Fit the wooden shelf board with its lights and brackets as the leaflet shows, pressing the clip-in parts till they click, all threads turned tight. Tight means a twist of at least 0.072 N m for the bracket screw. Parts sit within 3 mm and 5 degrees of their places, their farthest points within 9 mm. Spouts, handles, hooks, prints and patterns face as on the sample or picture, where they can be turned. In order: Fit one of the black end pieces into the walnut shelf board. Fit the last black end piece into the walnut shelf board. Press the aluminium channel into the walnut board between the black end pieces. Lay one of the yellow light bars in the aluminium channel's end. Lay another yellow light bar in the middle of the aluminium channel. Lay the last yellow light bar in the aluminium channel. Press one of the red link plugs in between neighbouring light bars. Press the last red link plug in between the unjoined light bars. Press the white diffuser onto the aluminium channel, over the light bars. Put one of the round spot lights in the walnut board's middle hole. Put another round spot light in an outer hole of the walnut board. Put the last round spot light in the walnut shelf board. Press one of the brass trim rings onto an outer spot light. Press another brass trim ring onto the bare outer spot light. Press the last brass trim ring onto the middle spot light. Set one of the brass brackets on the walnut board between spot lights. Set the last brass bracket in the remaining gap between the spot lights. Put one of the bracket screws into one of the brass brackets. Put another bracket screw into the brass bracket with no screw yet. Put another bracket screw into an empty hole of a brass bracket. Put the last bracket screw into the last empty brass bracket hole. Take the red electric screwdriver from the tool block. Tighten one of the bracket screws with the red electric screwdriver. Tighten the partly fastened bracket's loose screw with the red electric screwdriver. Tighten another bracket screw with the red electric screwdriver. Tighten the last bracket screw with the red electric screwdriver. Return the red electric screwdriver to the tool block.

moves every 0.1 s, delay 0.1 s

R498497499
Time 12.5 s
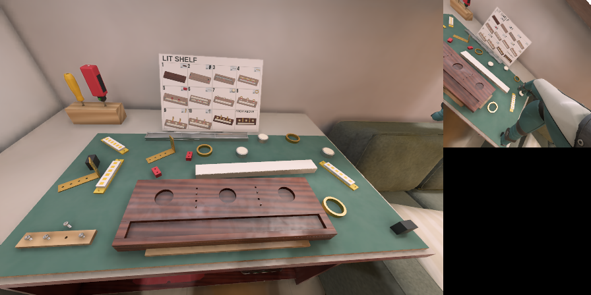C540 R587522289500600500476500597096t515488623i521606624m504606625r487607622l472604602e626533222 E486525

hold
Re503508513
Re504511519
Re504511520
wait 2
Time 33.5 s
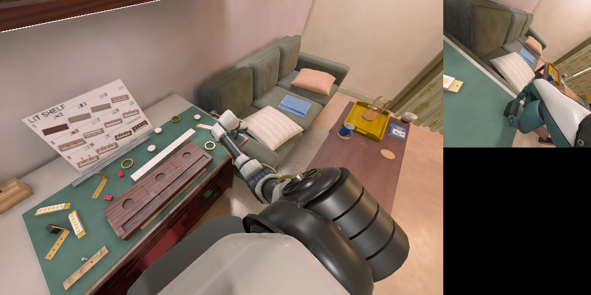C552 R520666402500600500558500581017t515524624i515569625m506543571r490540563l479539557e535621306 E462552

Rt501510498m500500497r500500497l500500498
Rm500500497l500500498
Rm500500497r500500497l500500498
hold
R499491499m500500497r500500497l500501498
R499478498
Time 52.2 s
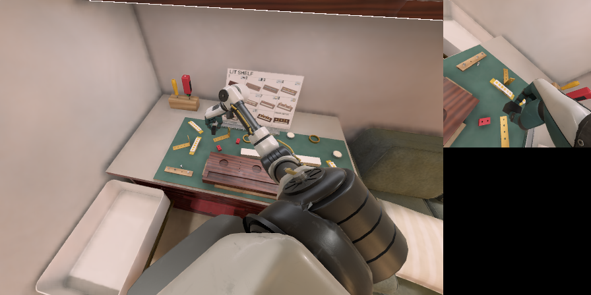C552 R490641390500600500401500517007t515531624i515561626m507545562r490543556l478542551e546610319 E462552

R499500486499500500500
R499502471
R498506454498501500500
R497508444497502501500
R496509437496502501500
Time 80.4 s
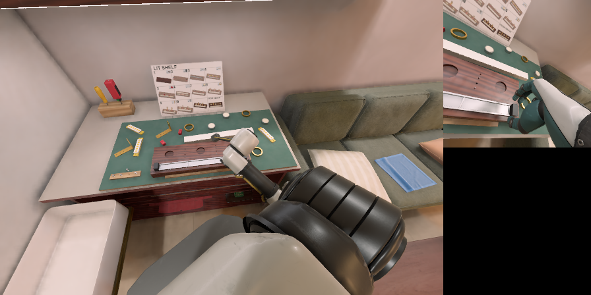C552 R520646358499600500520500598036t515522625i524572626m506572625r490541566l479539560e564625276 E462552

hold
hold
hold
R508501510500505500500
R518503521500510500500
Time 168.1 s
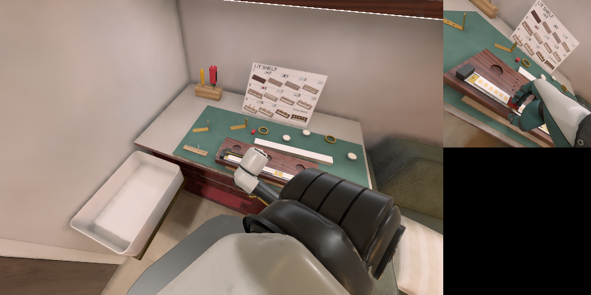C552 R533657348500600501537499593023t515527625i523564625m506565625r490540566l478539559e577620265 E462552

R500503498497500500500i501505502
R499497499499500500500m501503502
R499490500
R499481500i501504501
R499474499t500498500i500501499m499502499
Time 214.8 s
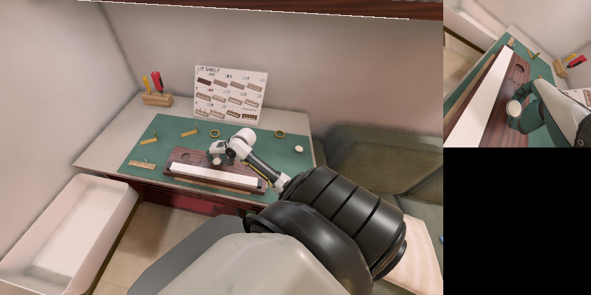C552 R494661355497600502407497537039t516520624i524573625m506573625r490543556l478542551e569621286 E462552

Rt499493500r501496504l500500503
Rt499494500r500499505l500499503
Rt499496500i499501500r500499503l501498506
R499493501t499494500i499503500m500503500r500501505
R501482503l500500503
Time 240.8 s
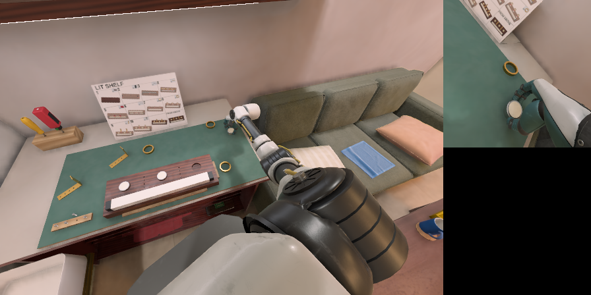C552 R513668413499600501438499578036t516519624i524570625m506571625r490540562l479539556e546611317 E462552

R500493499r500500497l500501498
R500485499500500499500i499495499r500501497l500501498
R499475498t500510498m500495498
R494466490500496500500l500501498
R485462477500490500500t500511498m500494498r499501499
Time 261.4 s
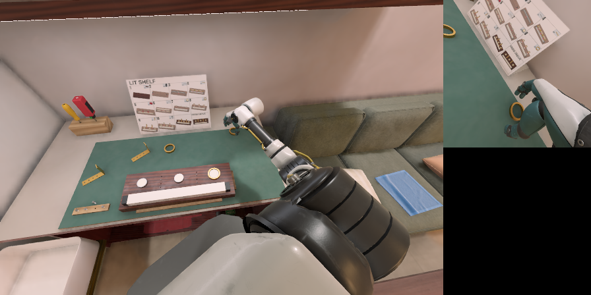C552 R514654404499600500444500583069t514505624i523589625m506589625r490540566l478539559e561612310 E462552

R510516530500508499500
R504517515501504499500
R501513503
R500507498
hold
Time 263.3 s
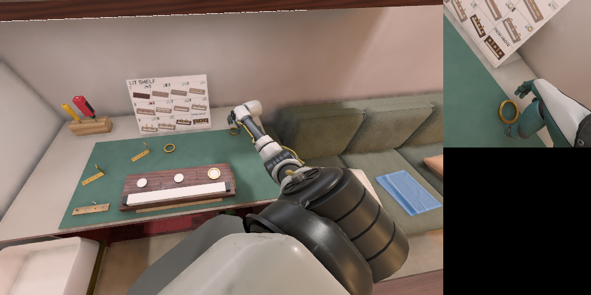C552 R518665415500600500453500588069t514505624i523589625m506589625r490540566l478539559e549611316 E462552

R500513498
R500508498t500506500i500495500m500495500
Rt500505500i500495500m500495500
Rt500505500i500495500m500495500
Ri500495500m500495500
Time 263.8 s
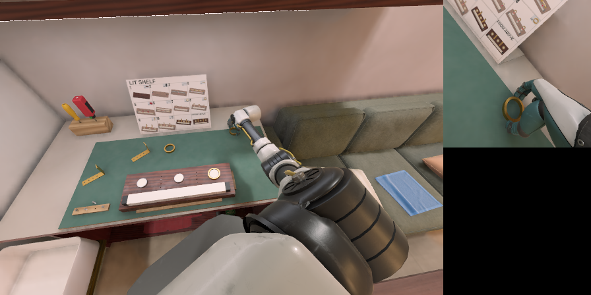C552 R518670414500600500453500588053t515513624i523581625m506581625r490540566l478539559e547612316 E462552

R499498499t500501500i500499500m500499500
Rt500505500i500498500m500498500r500500499l501500499
Rt500510499i500497500m500497499r500500497l501500497
Rt501513499i500495500m500495499
Rt501511499r500500497l501500497
Rt501512499i499493499m500493499r500500497l501500498
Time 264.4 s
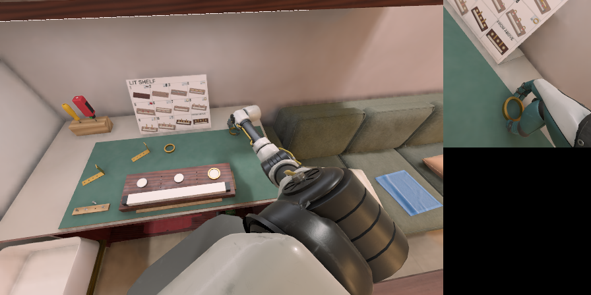C552 R518670415500600500453500588051t515514624i524580626m506580625r490540564l479539557e547612316 E462552

Rl500500498
Rr500500497l500500498
R500497498
R500494498r500501497l500501498
R500485499
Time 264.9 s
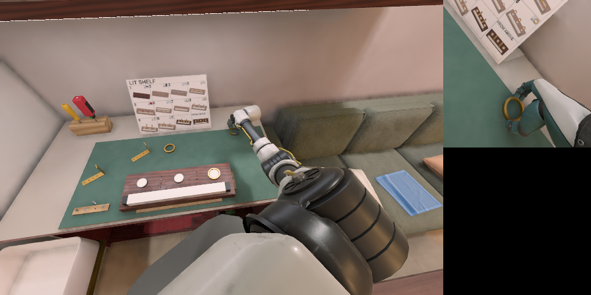C552 R518670414500600500452500588051t515514624i523579625m506580625r490540559l479540553e547612315 E462552

R500474499
R500461499i500495500r500501498l500501499
R500449498
R500445499
R500452499r499502499l500501499
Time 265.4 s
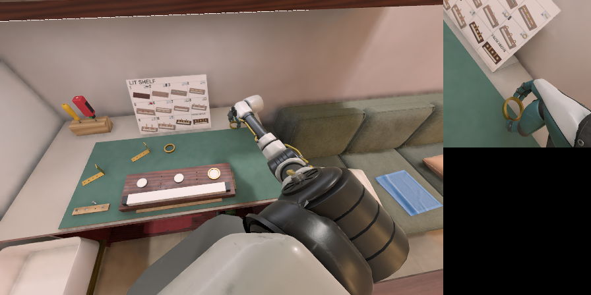C552 R518654414500600500453500588051t515514624i524580626m506580625r490541556l478541552e552610316 E462552

R500467499
R499482499
hold
hold
hold
B500501501
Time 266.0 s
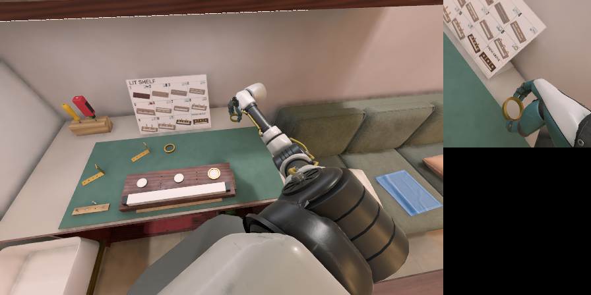C552 R518643414500600500453500588051t515514624i524580626m506580625r490543556l478542551e556607318 E462552

B501508509
B503521524
B504536541
B504549555
B504557563
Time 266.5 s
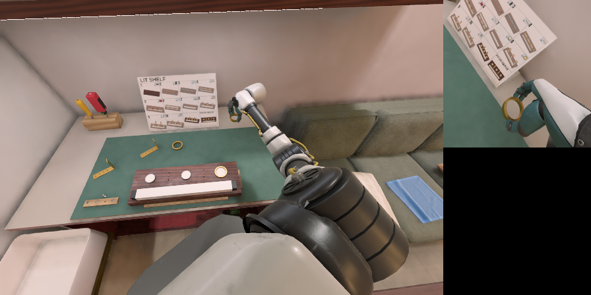C552 R516644413499600500452500588051t515514624i524580626m506580625r490543556l478542551e553607317 E462552

B505561567
B505559567
B504552559
B503541547
B502528532
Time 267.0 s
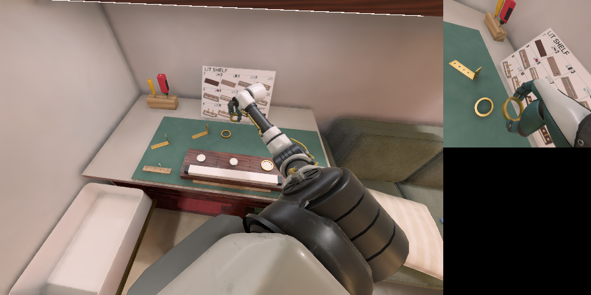C552 R519643414500600500452500588051t515514624i524580626m506580625r490543556l478542551e558607318 E462552

B501513515
hold
R503500501
hold
hold
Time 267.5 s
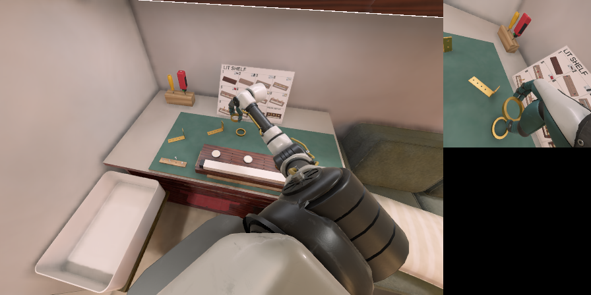C552 R519644415500600500453500588051t515514624i524580626m506580625r490543556l478542551e556606318 E462552

hold
hold
hold
hold
hold
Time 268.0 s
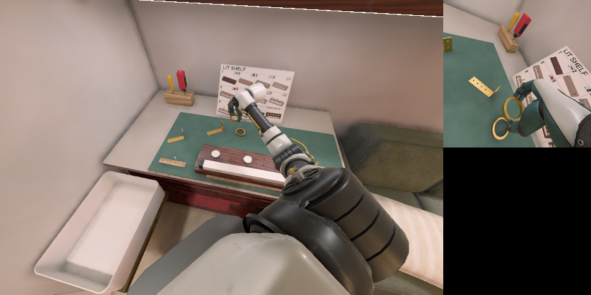C552 R518643415500600500452500588051t515514624i524580626m506580625r490543556l478542551e556607318 E462552

hold
R493500487
R486502473
R477506457
R472507448
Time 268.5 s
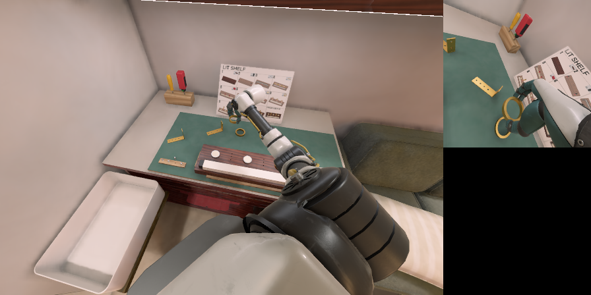C552 R516644410500600500452500588051t515514624i524580626m506580625r490543556l478542551e558609315 E462552

R469509443t501512499i499494499m500494499
R469509442
R469509442
R469510443
R472511449
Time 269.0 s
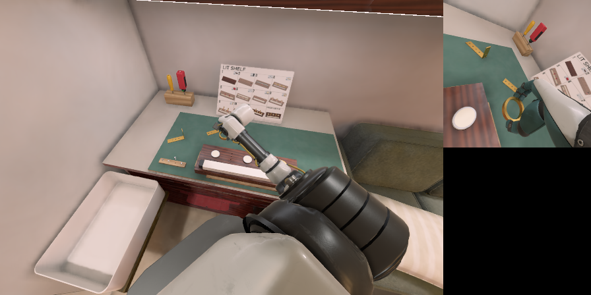C552 R501649382500600501453499588051t515514624i524579625m506580625r490543556l478542551e555623294 E462552

R476514457
R484515472
R491515485
R497510495
hold
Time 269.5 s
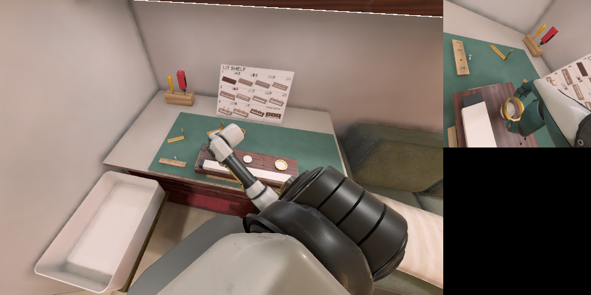C552 R493656367500600500453500588051t515514624i524579625m506580625r490543556l478542551e547630282 E462552

R499500500500501500500
hold
R499498499
hold
hold
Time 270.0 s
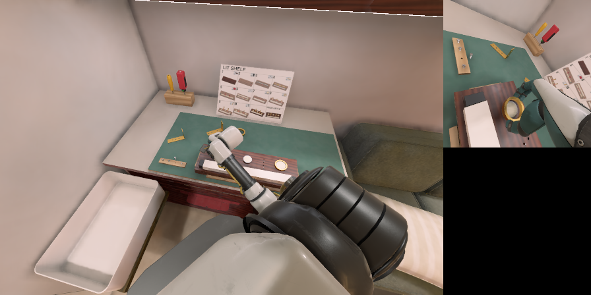C552 R493657367500600500453500588051t515514624i524579625m506580625r490543556l478542551e546630281 E462552

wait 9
R499499500
hold
hold
hold
hold
hold
hold
R499500499
R498502499500500499500
R498503499
R498504499500500499500
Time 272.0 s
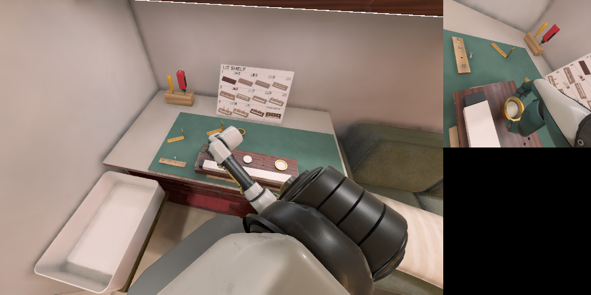C552 R493658367501600500453500588051t515514624i524579625m506580625r490543556l478542551e546630281 E462552

R499505499
R499505499
R499504499
hold
hold
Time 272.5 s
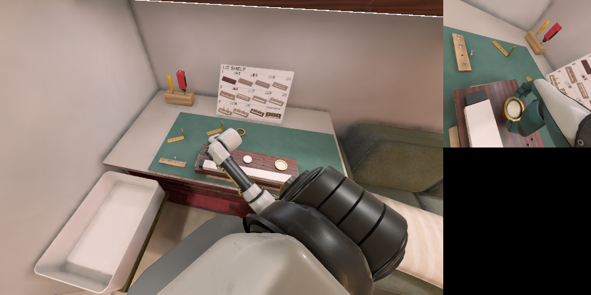C552 R492661367501600500453501588051t515514624i524579625m506580625r490543556l478542551e544631280 E462552

hold
Rt501510499i499496500m500496499
Rt500503500i500499500m500499500
Rt500499500i500501500m500501500
Rt500497500i500503500m500503500
Rt500495500i500505500m500505500
Rt500495500i500505500m500505500r500498504l501498504
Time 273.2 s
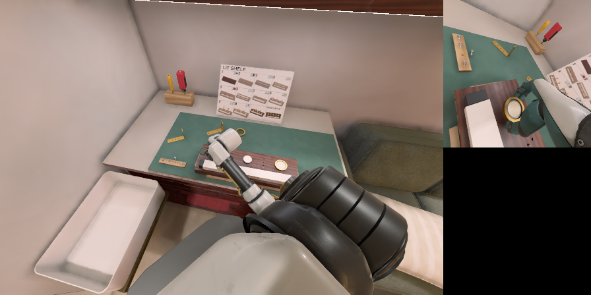C552 R492661367501600500453500588058t515511625i523583625m506583626r490543556l478542551e544631280 E462552

Rr500499504l500499503
Rt500499500m500501500r500498507l501498505
R500498500r500500504l500500503
R500495500r500500503l500500503
R499492500t500506500i500494500m500494500r500499504l501499504
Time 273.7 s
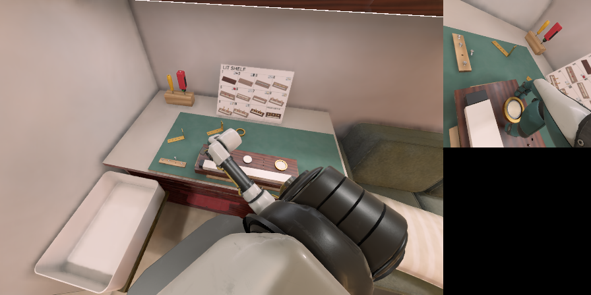C552 R492660367501600500453501588064t515508625i524586625m506586626r490541563l478540557e545630280 E462552

R499490499t500512500i500488500m500488500l501499503
R499490498500500501500i500488500m500488500
R500492499t500501500i500499500m500499500
R500496499t501505499i500498499m500497499r500501499l500500499
Rt500503500i500497500m500497500r500501500l501500500
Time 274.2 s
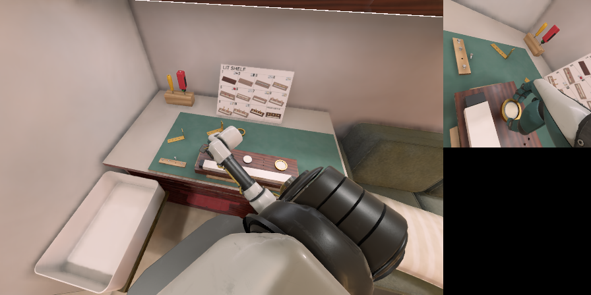C552 R492657367500600500453500588045t515517625i524576625m506576626r490540566l479539560e545630281 E462552

Rt500504500i500496500m500496500
R499500499t500502500i500499500m500499500
Rt501508499i500497500m500496499r500500498l500500498
R499503499t500501500i500499500m500499500r500499500l499500500
R500505499t500499500m500501500l500500501
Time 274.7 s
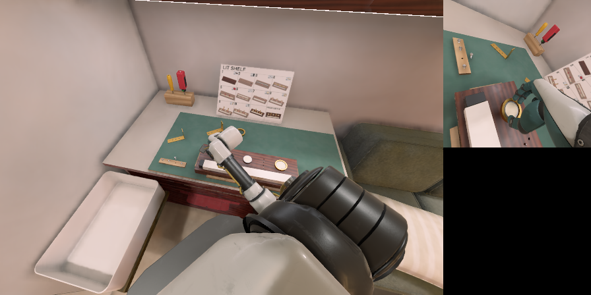C552 R492657367500600500453500588032t515525624i524571625m506571625r490541565l479539559e545630281 E462552

R500509498499500500500i500501500r500500501l500500501
R500511497498500499500t500498500m500501500
R501516497497500499500i500502500
R501520496496500498500t500497501
R502520496i501502501m500501501
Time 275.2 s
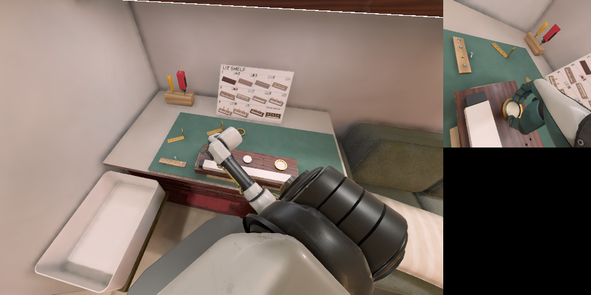C552 R492659368500600500453500588033t515523624i523571625m506572625r490540566l478539560e545630282 E462552

R501520496t500497501i501502501
Rt500501501m500500501
Rt501506499i500499500m500498500r500500498l501500498
Rt501508499i500498500m500497500r500500497
R501517496498500499500t501507499i500499500r500500497l501500497
R501510497499500499500t501506499m500498500r500500497
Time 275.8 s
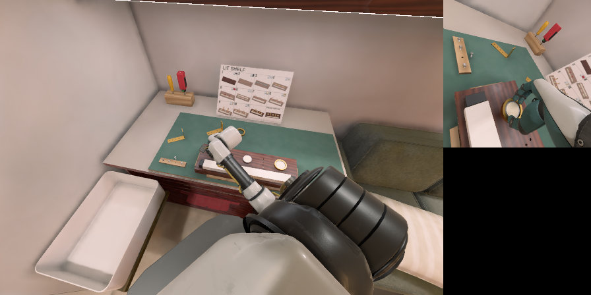C552 R492659368500600499453501588033t515523624i523570624m506571624r490540564l479539557e545630283 E462552

R501503498500500499500m500499500
R500497499501500500500t500501500i500501500m500501500r500500501l500500501
R503490503t500487501i500512501m500512501r500500502l500500502
R507484509501502500500t500479501i500518501m500518501r500500502
R515483521500505500500r500500502l500500502
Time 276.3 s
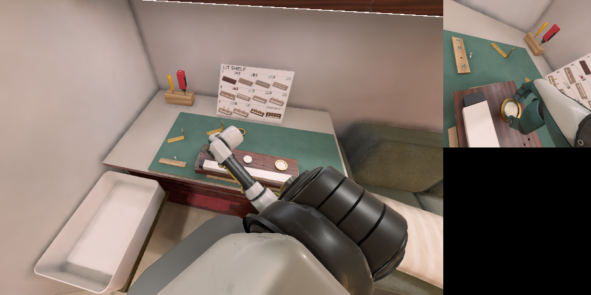C552 R493657368500600500453500588044t515519624i523578625m506578625r490540564l479539558e547630281 E462552

R525489533500508500500r500500502
R533495543500509500500
R536498546500510500500
R535498547500510500500
R535498546500511499500
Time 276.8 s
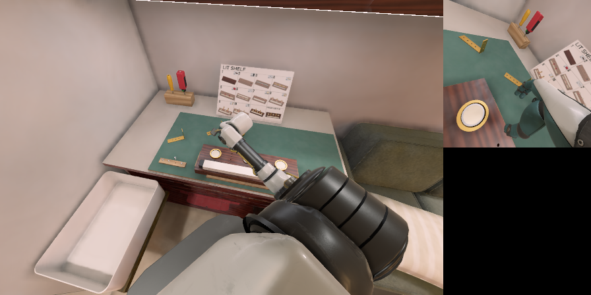C552 R506654385500600499466500594068t515506624i523588625m506588625r490540566l479539559e557623295 E462552

R535498546501511499500
R535499546501511500500
R533503543501509500500
R528509536501508500500
R519515525501506499500
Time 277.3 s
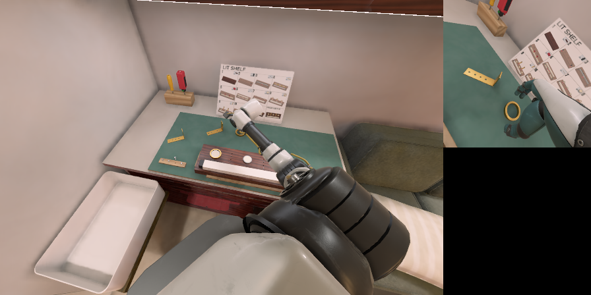C552 R523655408500600499482501598068t515506624i523588625m506588625r490540566l479539559e559614308 E462552

R509517512
R502513503
R500507498
hold
R500499498500500500500
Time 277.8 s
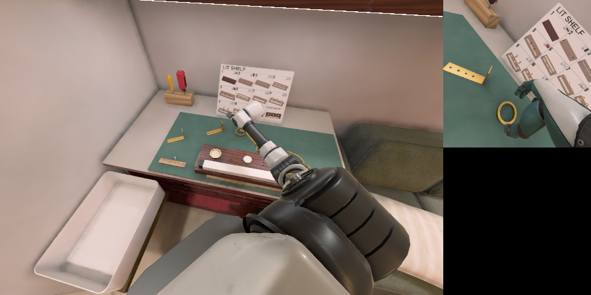C552 R527661413500600500486500599068t515506624i523588625m506588625r490540566l479539559e555613311 E462552

hold
hold
R500505499
R500513498
R500519497
R499517498t500507500i500495500m500495500
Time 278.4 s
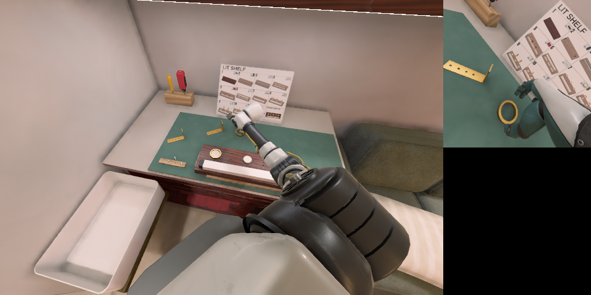C552 R527665412500600500486500599068t515506624i523588625m506588625r490540566l479539559e553614311 E462552

R499513499
R499507499i500495500m500495500
R500502499t500505500i500495500m500495500
Ri500495500m500495500
Rt500504500i500495500m500495500
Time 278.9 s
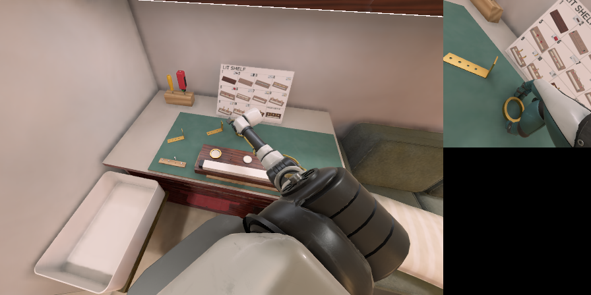C552 R527670412500600500486500599054t516513624i523581625m506582625r490540566l479539559e551615310 E462552

Rt500502500i500499500m500499500
Rt500507500i500498500m500498499r500500499l500500499
Rt500512499i500496500m500496499r500500497l501500497
Rm500495499
Rt501512499i500494499m500493499r500500497l501501497
Ri499493499r500500497l501500498
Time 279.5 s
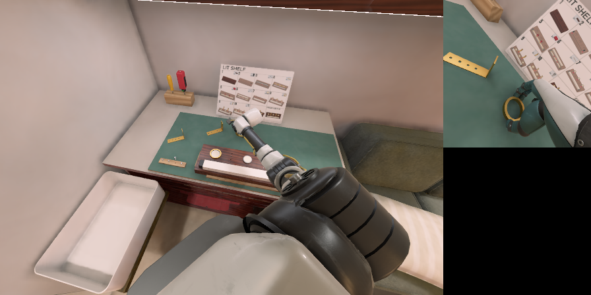C552 R527670412500600500486500599051t515515624i524580626m506581625r490540563l479539557e551615310 E462552

Rl500500498
Rr500500497l500500498
R500497499
R500494498r500501497l500501498
R500486498
R500475498
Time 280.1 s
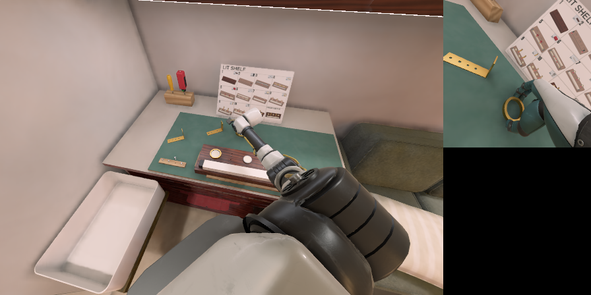C552 R527670412500600500486500599051t516514625i524579625m506580625r490540559l479540553e552615310 E462552

R500463492501503500500r499501499l500501499
R501457478500508500500
R502462461500514500500
R504475447500519500500r500501499l500501499
R504490439500523500500
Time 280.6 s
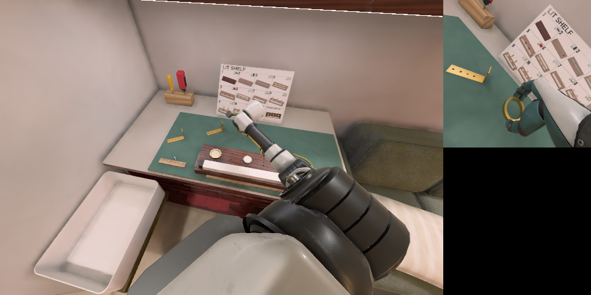C552 R528653403500600501498499600051t516514625i524579625m506580625r490541557l478541552e566614304 E462552

R505496436499524500500
R504499436499524501500
R504500436499524500500
R504502440499523500500
R503505445499521500500
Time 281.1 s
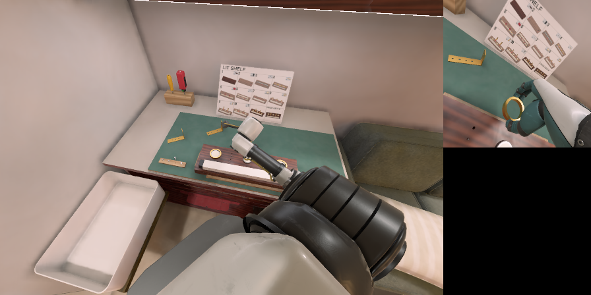C552 R530652376500600501533499595051t516514625i524579625m506580625r490542556l478542551e572618290 E462552

R502509459499515500500
R501513475499509500500
R500512489
hold
R498502500500500499500
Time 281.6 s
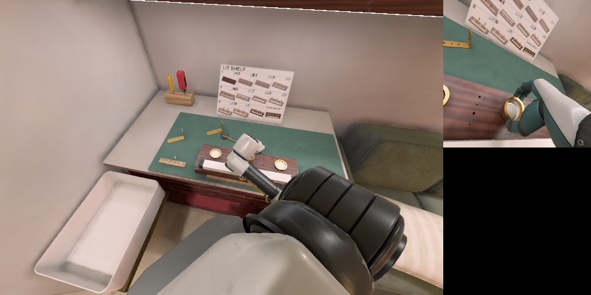C552 R532656359499600500553500585051t516514625i524579625m506580625r490542556l478542551e568624276 E462552

hold
hold
R499499499
hold
hold
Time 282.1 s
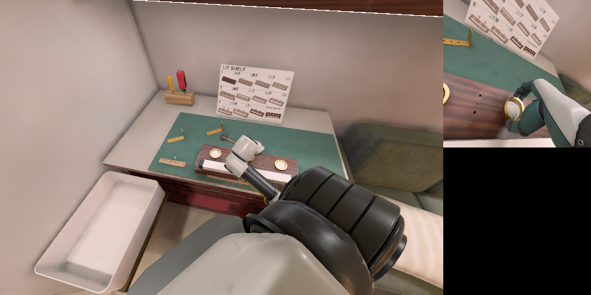C552 R532657359500600500553500585051t516514625i524579625m506580625r490542556l478542551e567625275 E462552

hold
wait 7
R498501500499501500500
R498503500498501500500
R498505500
R499505500
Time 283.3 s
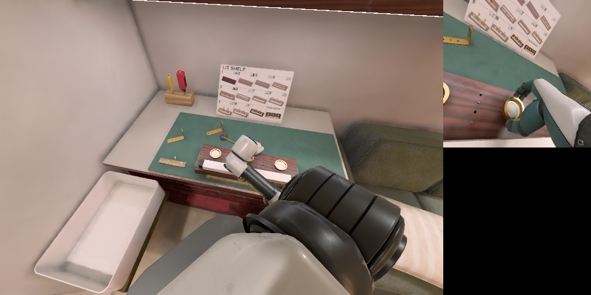C552 R532658359500600498554501584051t516514625i524579625m506580625r490542556l478542551e566625275 E462552

R499505500
R499504499
hold
hold
hold
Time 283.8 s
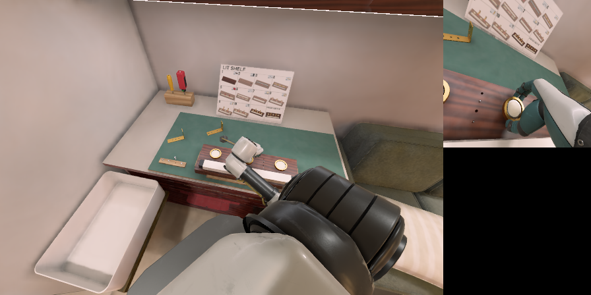C552 R532661359500600498554501584051t516514625i524579625m506580625r490542556l478542551e565625274 E462552

Rt500507500i500497500m500497500
Rt500501500i500500501m500499500
Rt500498500i500502500m500502500
Rt500496500i500504500m500504500
Rt500494500i500506500m500506500r500499502l500499501
Rr500497503l501498505
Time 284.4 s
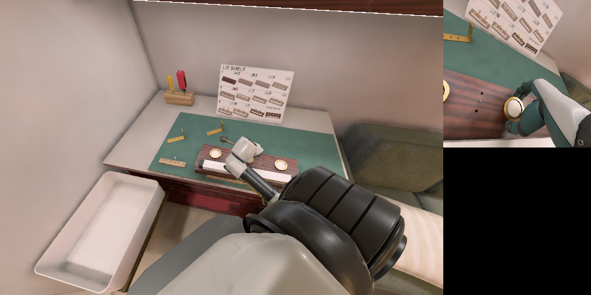C552 R532661359500600498554501584057t516511625i524583626m506583626r490542556l478542551e565625274 E462552

Rt499498500i500502500m500502500r500499506l500499503
Rr500500504l501498505
R499497500r500499503l501499504
R499494500r500500502
R499491500t500510500i500490500m500488500r500500504l500500503
